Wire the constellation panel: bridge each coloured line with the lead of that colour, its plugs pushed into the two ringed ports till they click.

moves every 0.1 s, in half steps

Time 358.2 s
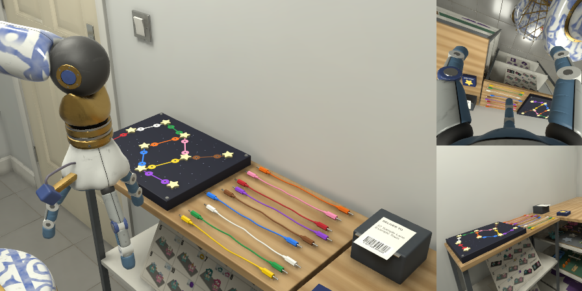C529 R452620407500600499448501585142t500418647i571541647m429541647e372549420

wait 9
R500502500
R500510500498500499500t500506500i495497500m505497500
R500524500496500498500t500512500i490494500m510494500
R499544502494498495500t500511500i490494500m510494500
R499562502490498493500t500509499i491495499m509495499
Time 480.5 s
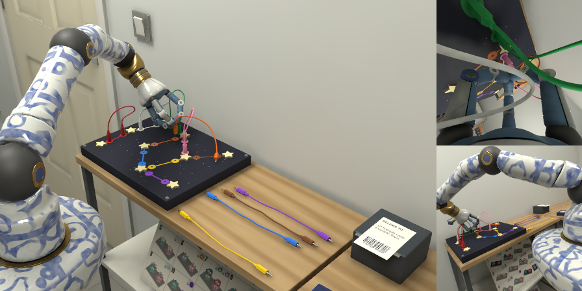C529 R464674592560569460562428469001t500492631i509503634m493503634e412600544

R500510500
R500508500
R500508500
hold
R500502500
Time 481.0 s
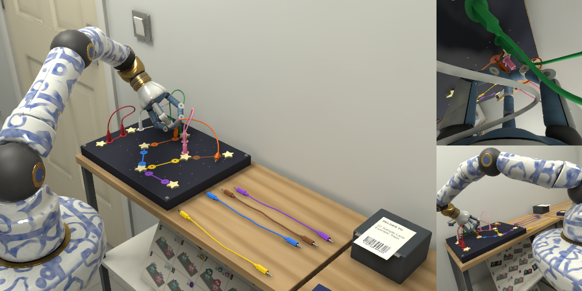C529 R464676592560569460562428469001t500492631i509503634m493503634e412601544

hold
hold
R500504500507500510500
R497506500513500520500e529472481
R497508500515500524500
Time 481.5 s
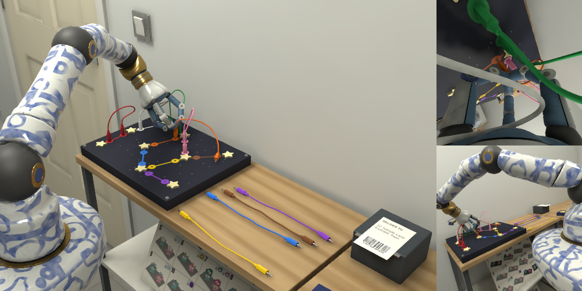C529 R464676592555575463567434465001t500492631i509503634m493503634e415598542

R498510503517500525500
R498512503517500525500
R497512500515500524500i486494490
R497516500510500517500
R498522499
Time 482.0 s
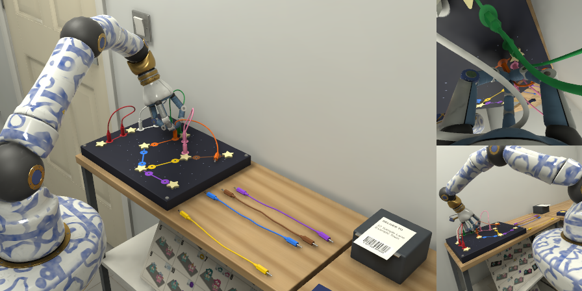C529 R463678593540588474577452458001t500493631i509503634m493503634e421591537

R500524500
R500522500
R501518498
R501512498
R501504498
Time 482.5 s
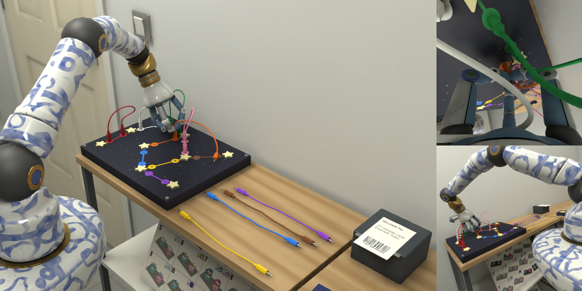C529 R463680593539588474578453458001t500493630i509504634m493504633e421592537

R501496498
R501494498
hold
R498496499
hold
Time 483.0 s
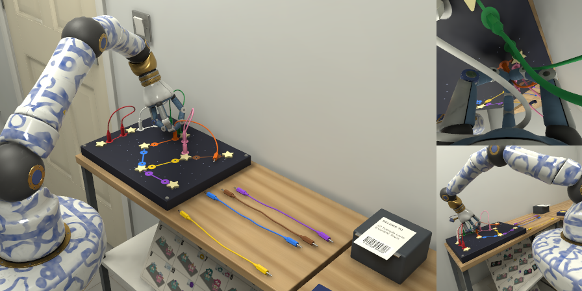C529 R463679593539588474578453458001t500492632i509503634m493503634e421591537

hold
hold
hold
hold
hold
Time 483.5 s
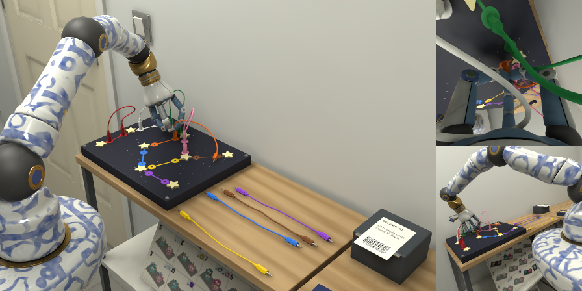C529 R463679593539588474578453458001t500492632i509502634m493502634e421591537

hold
hold
hold
hold
hold
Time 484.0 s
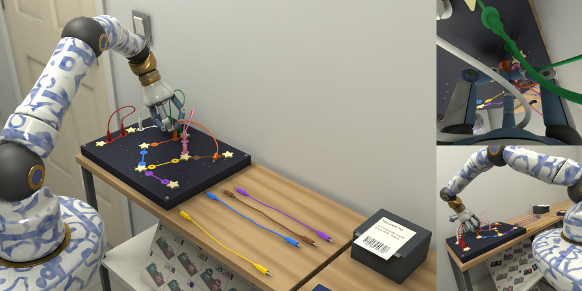C529 R463679593539588474578453458001t500492632i509502634m493502634e421591537

hold
R500496500
R498494499t500501497i491498492m508497492
R497490500t500490502i504505497m495505497
R493486502t500482502i513511498m485511498
R486476505500498500500t500481504i515512500m482512500
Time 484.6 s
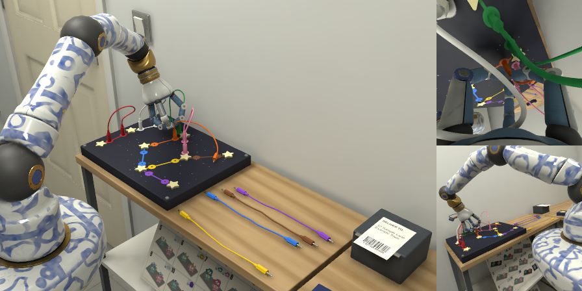C529 R462677594539588474578453458012t500484633i512506631m489506631e421591537

R485464506497494500500t500488501i513509501m486508502
R489450504491484506500t500496499i506504501m494504501
R497436500483470510500i502501500m498501500
R512422491472450517500
R525414483465434524500
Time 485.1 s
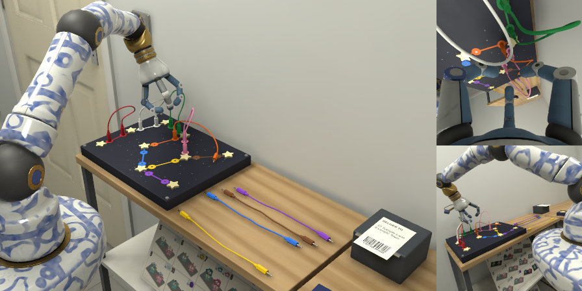C529 R461662594539588472588456483039t500472633i524514633m476514632e420587534

R537412477460424527500
R544418471456418529500
R555438463455418531500
R564456458456420532500
R575478453458420533500e546500475
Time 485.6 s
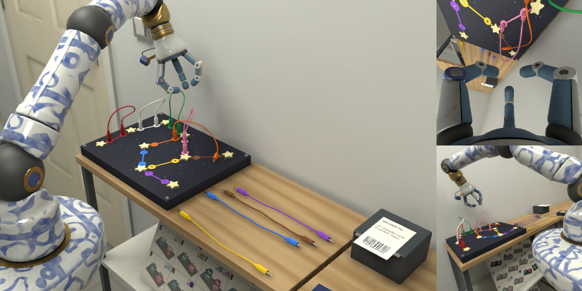C529 R475643584537586465575495566039t500473633i524514633m476514632e428583529

R578496448459420535500
R573516452458422536500
R559532461458422536500
R541554475460422537500
R524574485460424537500
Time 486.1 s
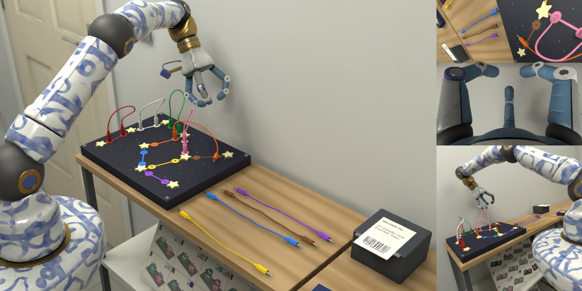C529 R491651573535584459507542591039t500473633i524514633m476514632e439587524

R509586494464428535500
R504588498468434533500
R505578496474448528500
R505564496479462522500
R505542496488478513500
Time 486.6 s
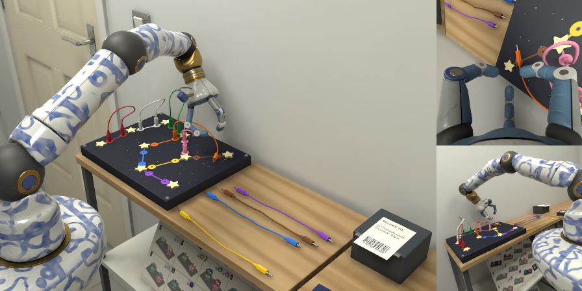C529 R493672572534582454454557568039t500473633i524514632m476514632e444597528

R504524498495490506500
R502510497499496502500
hold
hold
hold
R504512488500508500500t500506500i496497500m504498500
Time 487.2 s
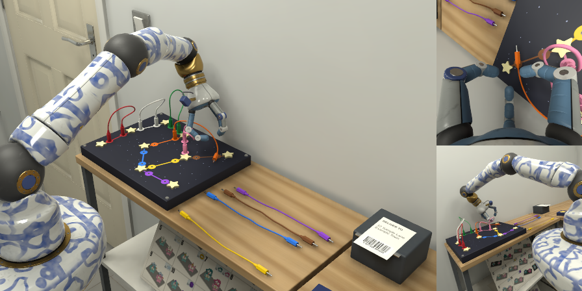C529 R493674572534582454451557566039t500473633i524514632m476514632e445598528

R508526476500518500500
R509538474500520500500i496498500m504498500
R509542482500516500500t500503500i496498500m504498500e518526496
R504536488t500502500i496498500m504498500
R502526494t500503500i496498500m504497500
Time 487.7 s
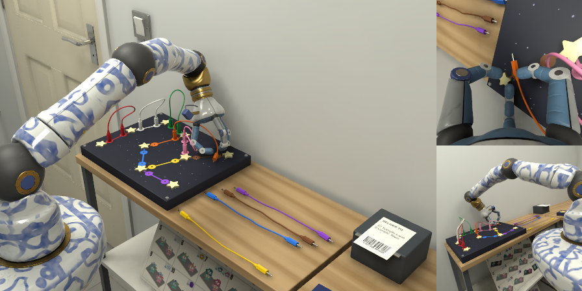C529 R495683567528582450460557571026t500479633i518511632m481511632e449604527

R500514497t500503500i496497500m504497500
R500508500t500504500i496497500m504497500
R501506498t500504500i496498500m504498500
R501506498t500504500i496498500m504499501
R501506498500500500500t500504500i495498500m504499501
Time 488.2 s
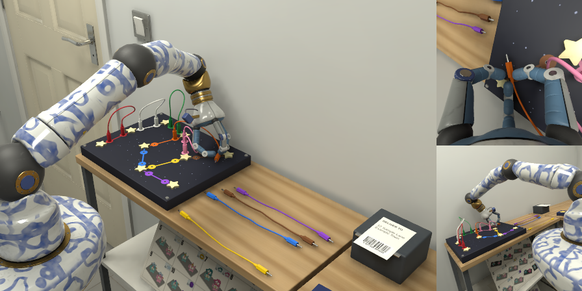C529 R495685567528582450460557572014t500485633i513507632m486506632e449604528

Rt500505500m504499501
Rt500505500i495499500m505499501
R501504496t500500499i499501500
R501498496t500502499i496499498m503500499
R501492496t500504498i493497496m506498497
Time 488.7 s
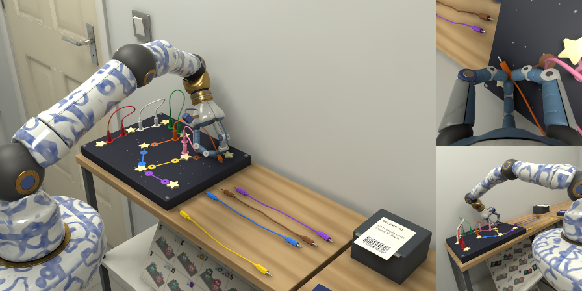C529 R495685567528582450460557572007t500488633i510505633m489505632e449604528

R501480498t500505498i494497496m504498497
R500472500t500504498i494496496m505498496
R500468500t500504498i493496496m506498496
R500466500i493496496m507497496
R500472500t500504498i492496495
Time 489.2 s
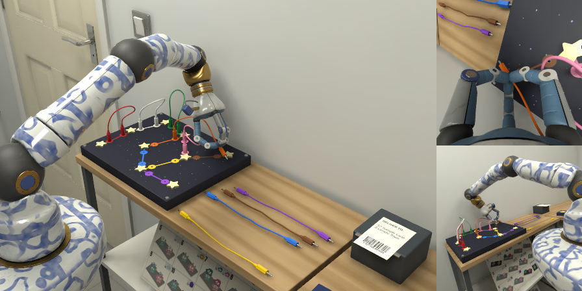C529 R495678566528582450460557572001t500493631i507504632m491504632e448601526

R500480500t500505497i491495493m509496494
R500488500m510496493
Rt500506496i490494492
Ri489494492m511495492
hold
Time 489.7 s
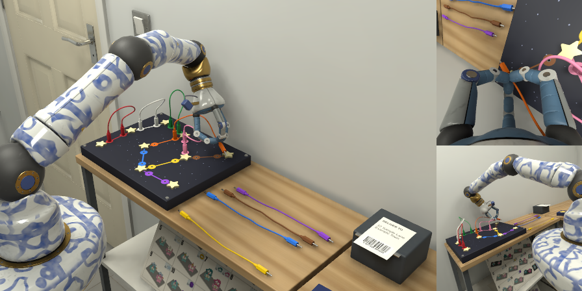C529 R495675566528582450460557572000t500493631i507504632m491504632e448599526

R500496500
R500482500505504496500
R500462497514510491500
R498432496525518486500
R494406498536526482500
